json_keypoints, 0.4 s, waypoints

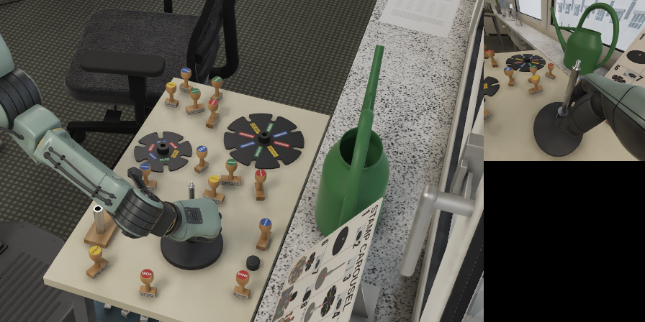R 609 80 794, -29 29 -91, 72 70 0, 8, tips 19 37 149, 21 76 150, 8 52 82, -13 48 73. Camera 1156 -827 2032, -31 64 -70, 88 47 4
{"arm": {"points": [643.7, 44.3, 903.7, 599.4, 70.0, 794.3, 619.3, 89.2, 794.3], "thumb": [18.6, 37.0, 148.7], "index": [21.1, 75.9, 150.3], "middle": [8.5, 51.5, 82.3], "ring": [-13.2, 48.3, 73.2]}}

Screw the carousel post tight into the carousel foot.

{"arm": {"points": [621.1, 31.7, 903.9, 598.2, 75.7, 794.2, 617.4, 81.3, 794.2], "thumb": [20.4, 45.8, 146.8], "index": [21.8, 66.4, 148.0], "middle": [8.5, 51.6, 77.1], "ring": [-13.2, 49.6, 69.3]}}
